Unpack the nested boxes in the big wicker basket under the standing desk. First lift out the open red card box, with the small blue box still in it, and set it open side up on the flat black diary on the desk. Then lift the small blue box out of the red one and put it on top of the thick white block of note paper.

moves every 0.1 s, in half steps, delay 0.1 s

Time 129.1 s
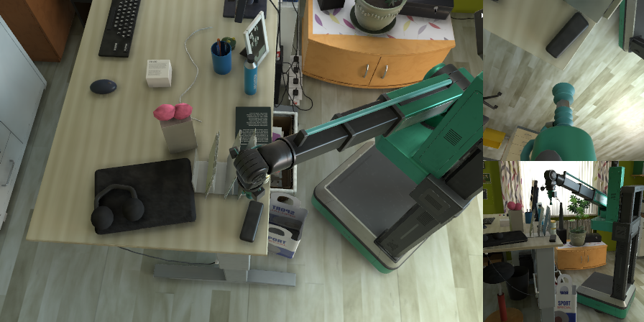C565 R498785358500600500575500566040e518745370

hold
R508502507500496500500
R522506515500488500500
R540510528500478500500
R557514542500470500500
R564520551500466500500
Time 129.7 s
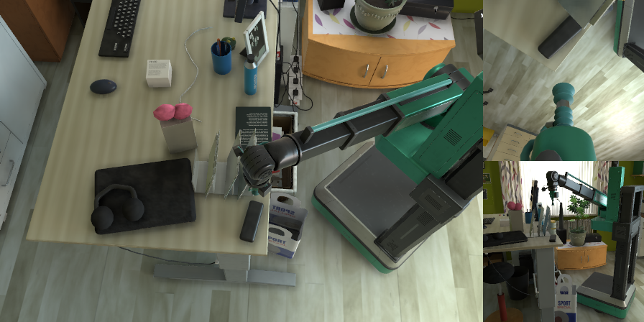C565 R503787362500600500568500574040e522746373

R564522554500464500500
R559522554500464500500
R556524554500464500500
R557526558500464500500
R553528560500466500500
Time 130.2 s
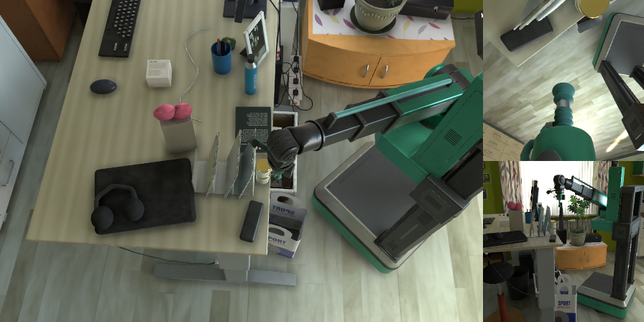C565 R521794378500600500538500593040e542754389

R550528562500464500500
R550530562502464499500
R550528562502464499500
R552530563500464500500
R550528562500464500500
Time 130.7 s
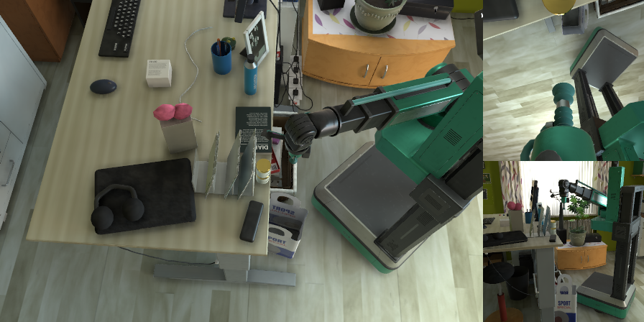C565 R532800392500600500509500600040e552760401

R550528562500464500500
R546526555500468500500
R539522547500474500500
R532516537500478500500
R522512527502484499500
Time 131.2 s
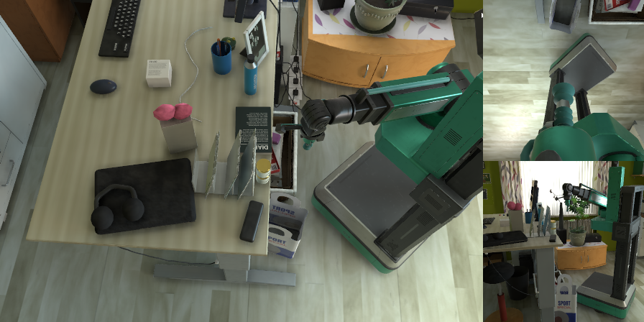C565 R544807407500600500481500598040e565766415

R513508516502492499500
hold
R500500500500500500500
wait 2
R500502500
R500506500e500506500
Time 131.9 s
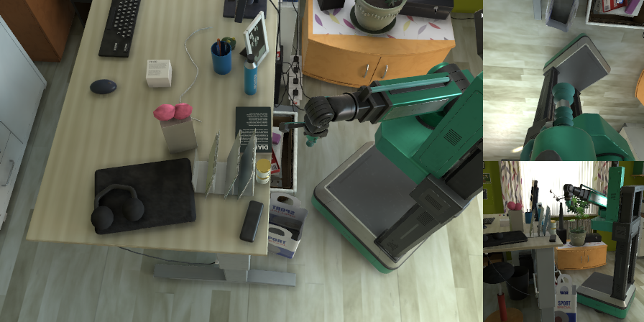C565 R546808410500600500476500597040e568768418

R501514502e501514502
R501522502e501522502
R500528500e500528500
R500534500e500534500
R500540500e500540500
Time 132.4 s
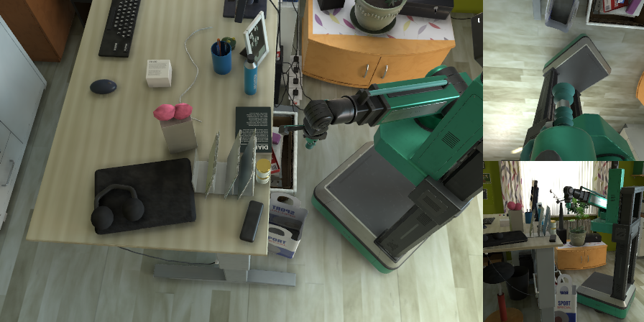C565 R546814410500600500476500597040e568772418

R500546500e501544502
R500550500e503548501
R500548500e500548500
R500544500e500544500
R500544500e500544500
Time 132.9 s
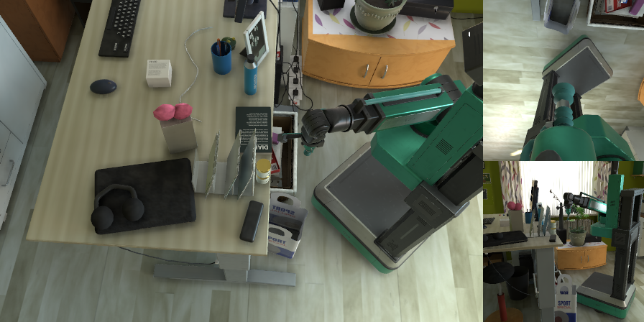C565 R546827410500600500476500597040e568787418

R500544500e500544500
R500544500e500544500
R500542500e500544500
R500544500e500544500
R500542500e501542502
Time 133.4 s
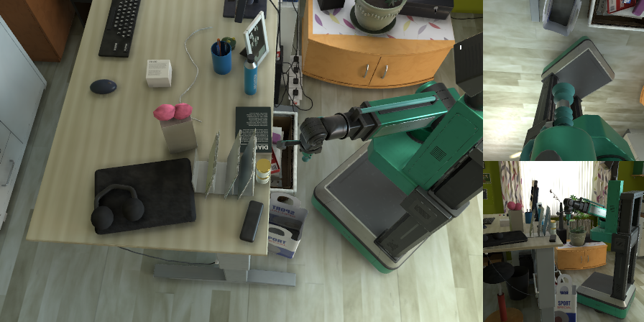C565 R546838410500600500476500597040e568796418

R501544502e501544502
R501542502e501542502
R500540500e500540500
R500540500e500540500
R500540500e500540500
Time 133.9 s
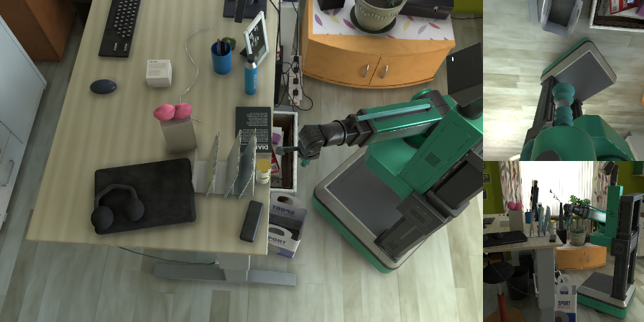C565 R546849410500600500476500597040e568807418

R500542500e500542500
R500540500e500542500
R500544500e500546500
R500548500e500548500
R500546500e500546500
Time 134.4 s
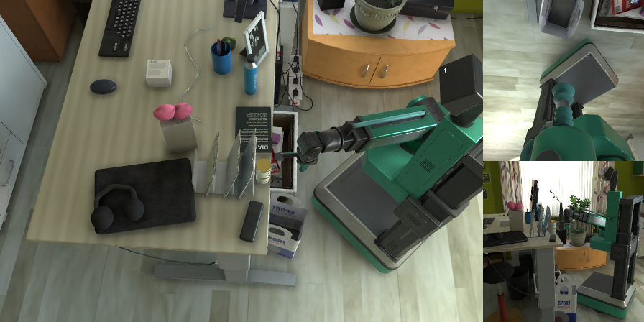C565 R546860410500600500476500597040e568818418

R500540500e500542500
R500542500e500542500
R500542500e500544500
R500548500e501548502
R500546500e501548502
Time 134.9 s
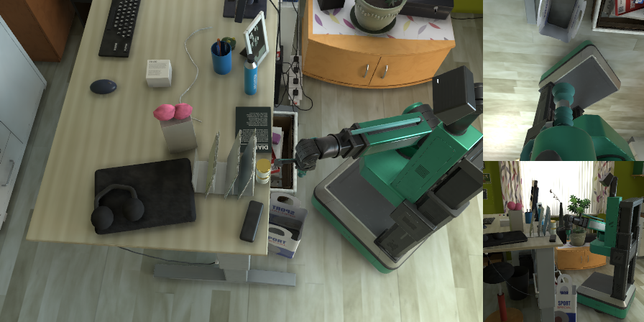C565 R546871410500600500476500597040e568830418

R500546500e501546502
R500546500e501546502
R500546500e501546502
R500550500e501550502
R500548500e501548502
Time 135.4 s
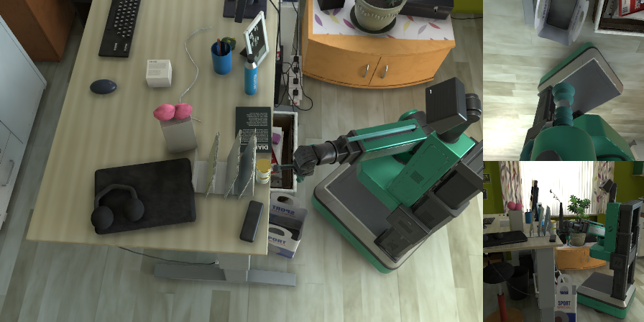C565 R546884410500600500476500597040e568842418

R501548502e503548501
R500548500e501548502
R500546500e500546500
R500544500e500544500
R500538500e501540502
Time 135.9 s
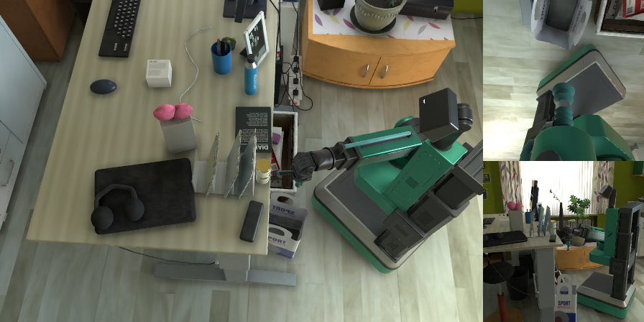C565 R546897410500600500476500597040e568855418

R500530500e500532500
R500524500
R500516500e500516500
R500510500
hold
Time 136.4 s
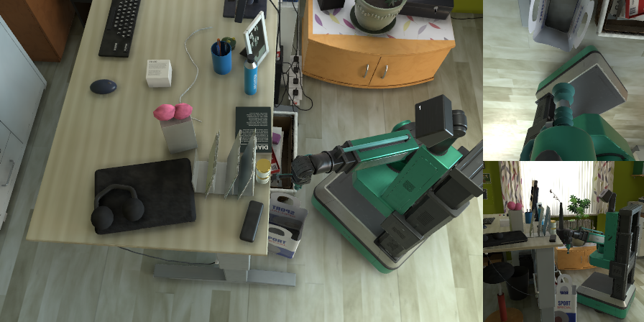C565 R546903410500600500476500597040e568862418

hold
hold
R500518516
R498536533500498500500
R497558554
R496574568500496500500
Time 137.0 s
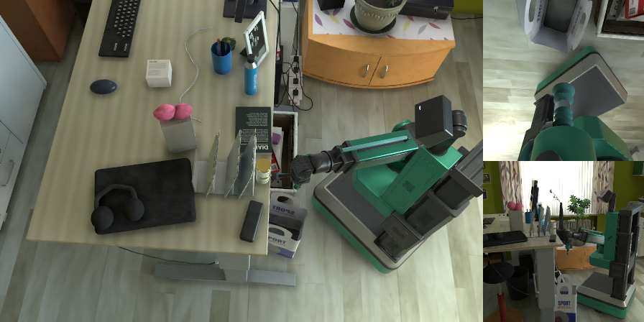C565 R546907413500600500475500597040e568866421

R497582574
R495584575500496500500
R495584575
R495582574501498502500
R495584574501498502500
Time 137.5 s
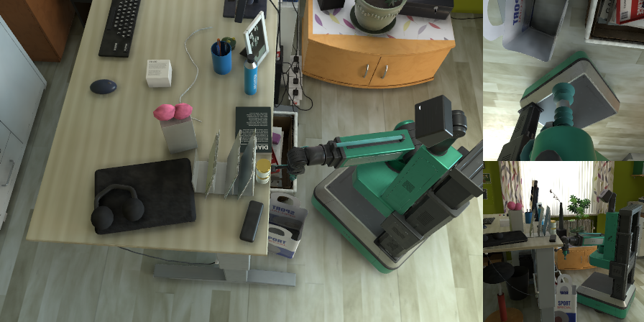C565 R544927431501600500473501596040e568883436

R492582573500496500500
R492582573
R496584573502498499500
R501586572503498501500
R499584573501496502500
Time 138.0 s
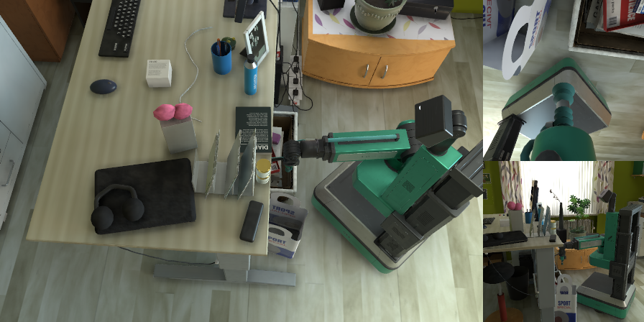C565 R542949450501600500470501596040e567900452

R497584574
R496584573500498500500
R496584573500496500500
R497584570
R497582570502498499500
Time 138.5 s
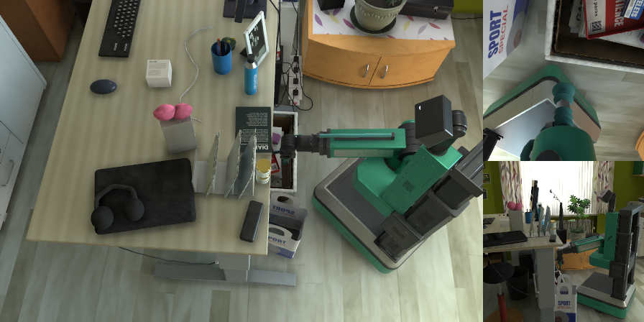C565 R541972470500600499468501595040e566918467

R496586573502498499500
R496584573500496500500
R497582570
R497570561
R498558551503498501500
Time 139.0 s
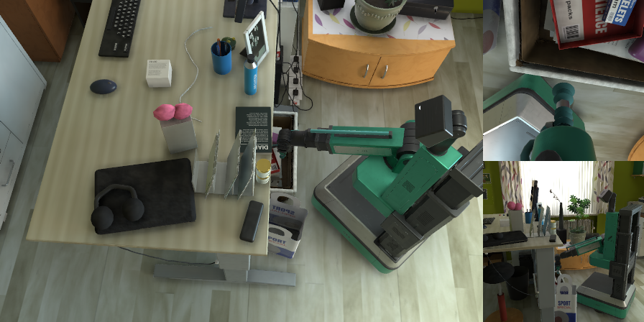C565 R540994488500600499465501594040e563937482

R500542537
R498530526
R500516512
R500506504
hold
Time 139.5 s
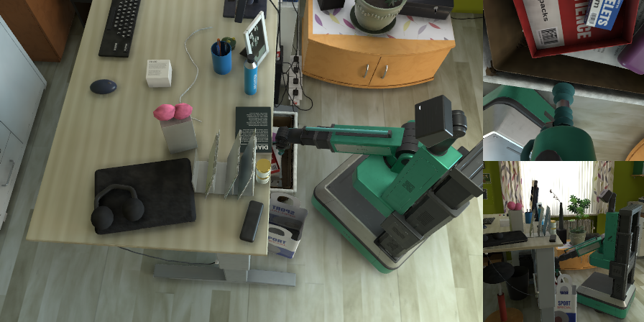C565 R540999497500600500464500593040e562946490

hold
R491510500
R480522502
R469538501
R462548500
R460554501
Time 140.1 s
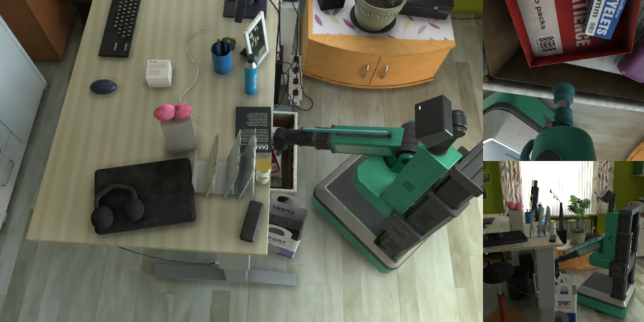C565 R536999497500600500464500593040e558950490

R462556502
R473560501
R480564502500500500460
R489554501
R496546500
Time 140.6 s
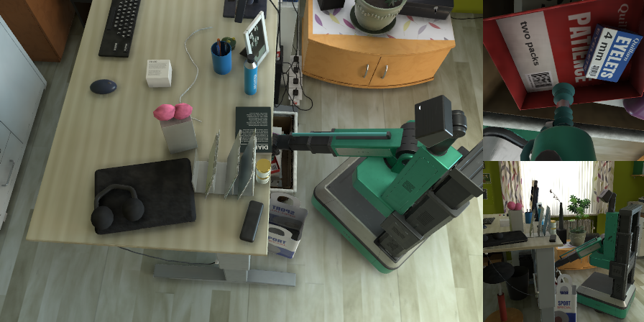C565 R528999497500600500464500593040e549963491

R499534498
R500524500
R500516500
R500510500
hold
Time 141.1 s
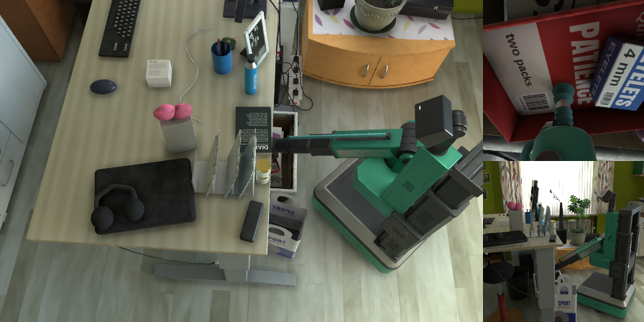C565 R528999497500600500464500593000e548971491

hold
R500482500
R501456497
R506424490
R514408479500502500500
R521402463500504500500
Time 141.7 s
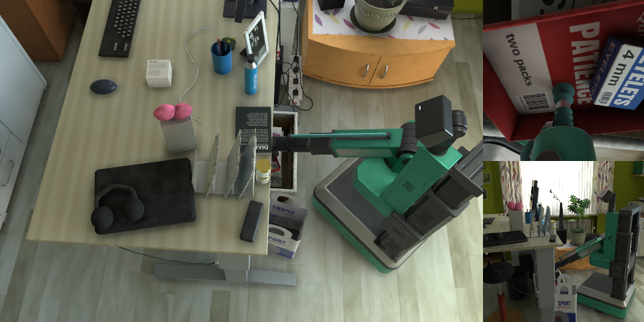C565 R528999497500600500464500593000e549964490

R526404452500506500500
R530408447500506500500
R530412447498506501500
R529410445498508501500
R525408445500508500500
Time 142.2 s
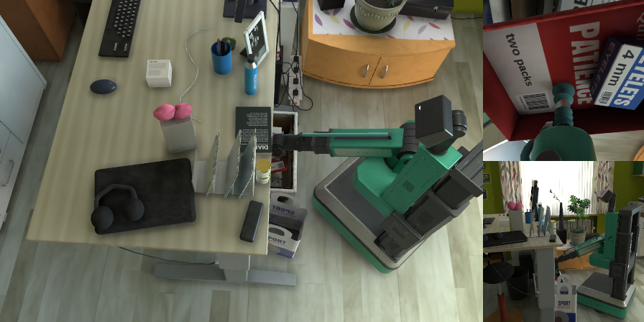C565 R535999485500600500469500595000e557942480

R521408447499506498500
R515408448499506498500
R511406449500506500500
R505406451500506500500
R501406452498508501500
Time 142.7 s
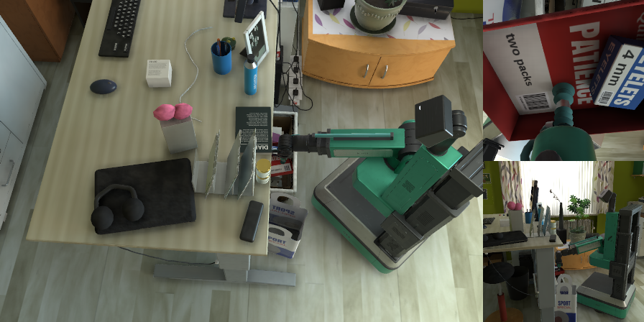C565 R540975471500600500475500597000e564921468

R499406448498508501500
R501414438500506500500
R504422427500506500500
R510436417500508500500
R512446409500508500500
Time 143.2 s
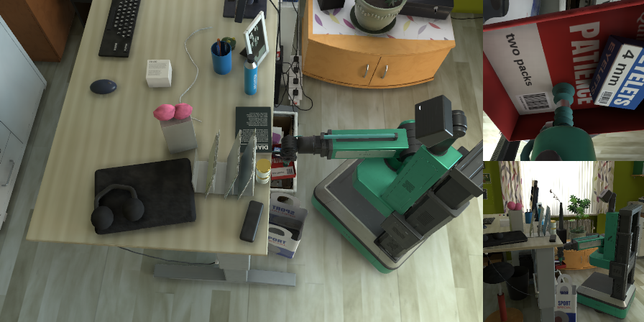C565 R541952456500600500481500598000e566902455

R512454405499508498500
R513458399499508498500
R516466400500506500500
R520472403498506501500
R522478411498506501500
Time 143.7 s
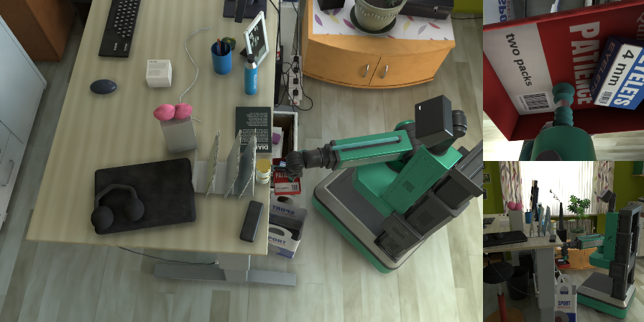C565 R545940431500600501488499599000e569893435

R520482428
R516488450500504500500
R511492466
R507496483
hold
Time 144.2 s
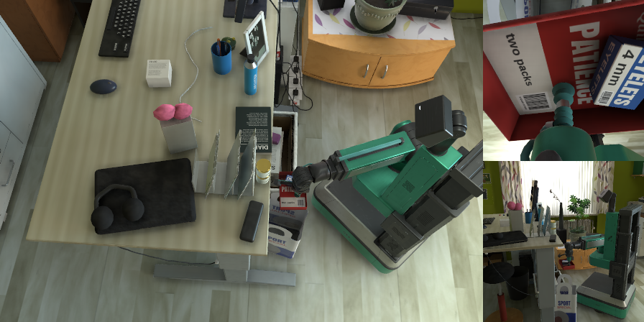C565 R550936414500600501492499600000e573889422

R500500500
hold
hold
R500496500
R500490500
R500482500e500484500
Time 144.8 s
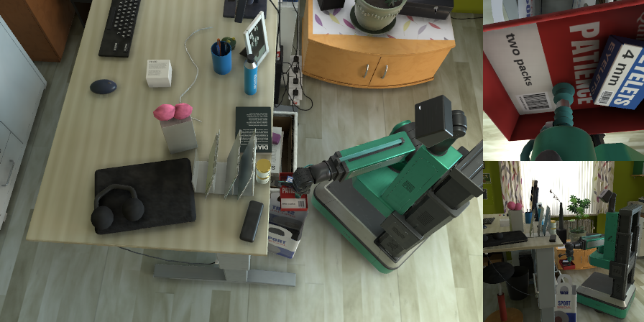C565 R550935413500600500492500600000e573888421

R500476500e498476501
R500470500e498470501
R500466500e501464502
R500458500e501458502
R500452500e501452502
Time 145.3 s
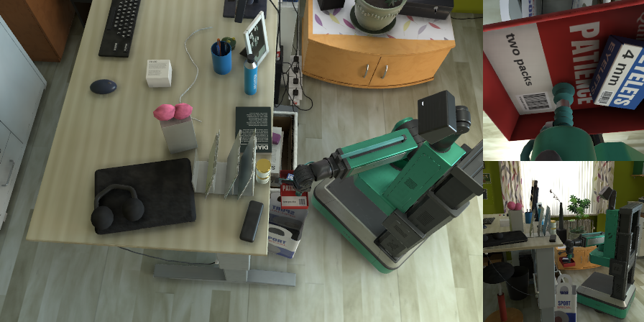C565 R550927413500600500492500600000e573882421

R500448500e501450502
R500452500e501452502
R500452500e498454501
R500458500e501458502
R500460500e501460502
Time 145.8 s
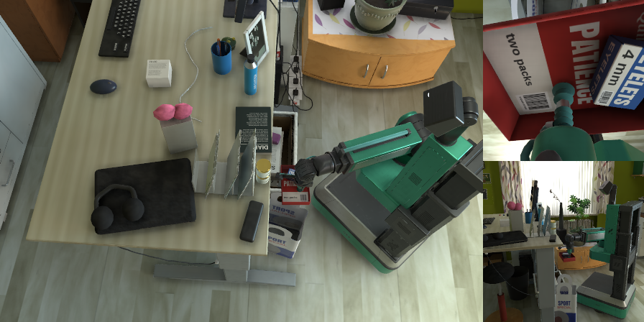C565 R550915413500600500492500600000e573870421

R500464500e501462502
R500456500e501456502
R500460500e501460502
R500462500e501462502
R500462500e501462502
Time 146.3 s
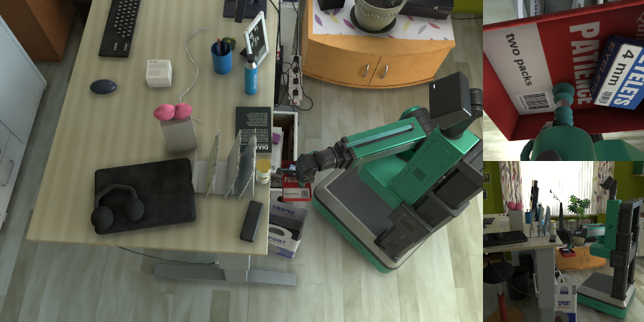C565 R550904413500600500492500600000e573859421

R500464500e501464502
R500466500e501466502
R500468500e501468502
R500468500e501468502
R500472500e501470502
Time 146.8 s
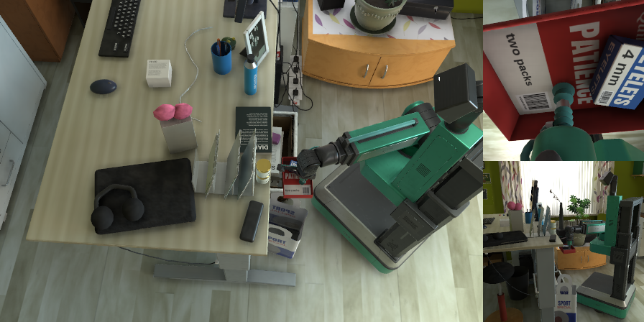C565 R550895413500600500492500600000e573850421

R500464500e501462502
R500458500e501456502
R500452500e501452502
R500456500e501456502
R500458500e501458502
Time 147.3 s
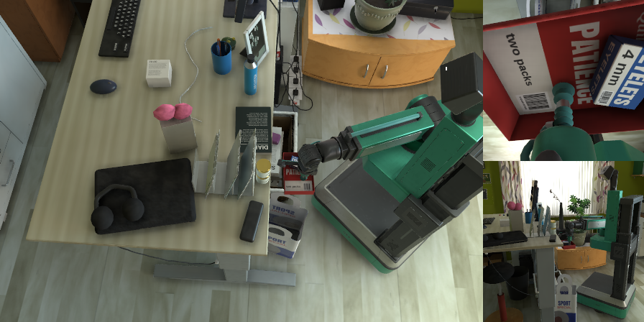C565 R550885413500600500492500600000e573840421

R500460500e501460502
R500462500e501462502
R500462500e501462502
R500464500e501464502
R500466500e501464502
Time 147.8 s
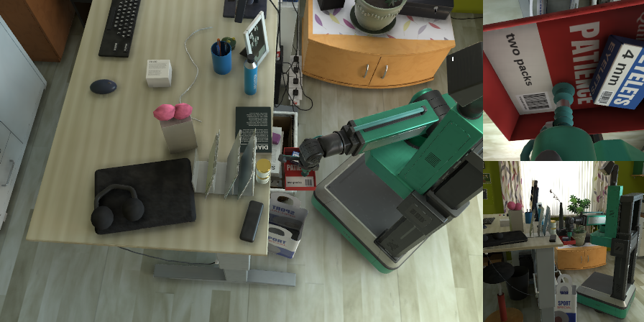C565 R550875413500600500492500600000e573830421

R500460500e501460502
R500460500e501460502
R500462500e501462502
R500464500e501464502
R500466500e501466502
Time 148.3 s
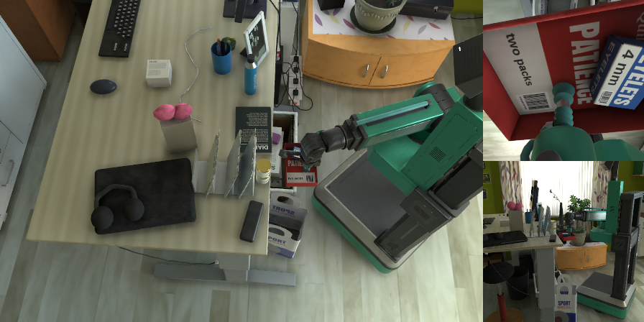C565 R550864413500600500492500600000e573818421

R501470502e501468502
R500462500e501460502
R500456500e501454502
R500450500e500450500
R500452500e501452502
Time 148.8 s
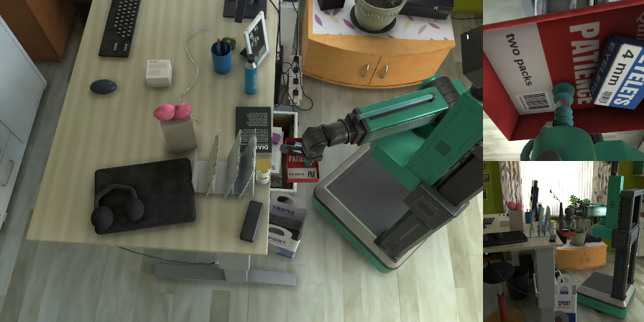C565 R550855413500600500492500600000e573810421

R500454500e501454502
R500456500e501456502
R500458500e501458502
R500462500e501462502
R500464500e501464502
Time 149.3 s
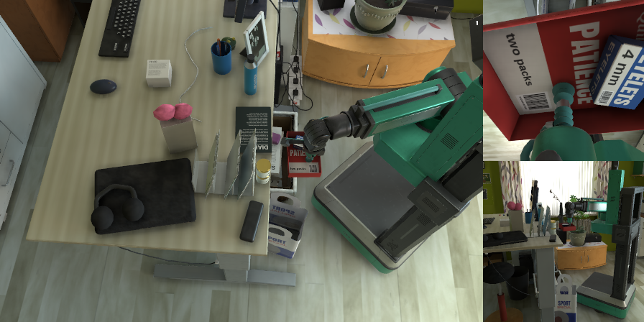C565 R550844413500600500492500600000e573799421

R500466500e501466502
R500470500e501468502
R500476500e498474501
R500484500e501482502
R501492502
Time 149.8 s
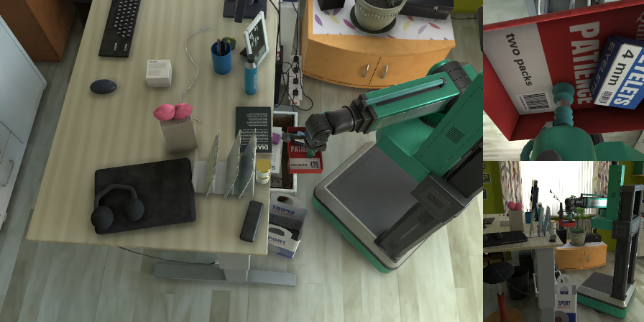C565 R550836413500600500492500600000e573790421

Re501496502
R500496500
hold
hold
hold
R485500515
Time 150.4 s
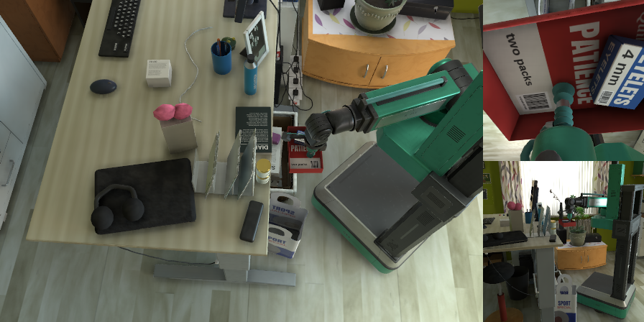C565 R550836413500600500492500600000e573789421

R470504532
R450506550
R435508560
R426508565
R424506564
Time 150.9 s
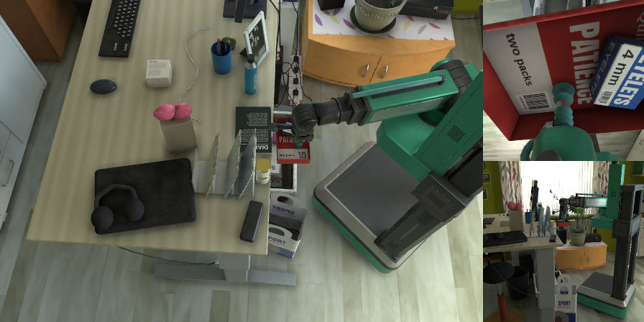C565 R536837425500600500492500600000e560791431

R422504561
R419502556
R414498547
R413498536
R427512524
